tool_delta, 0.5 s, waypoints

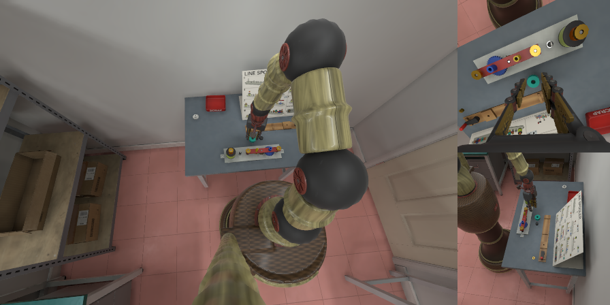R 136 911 448, 1 100 1, -97 1 24, 35. Camera 1029, 0 93 36, 100 0 0

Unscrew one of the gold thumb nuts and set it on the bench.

R549505502501501630500
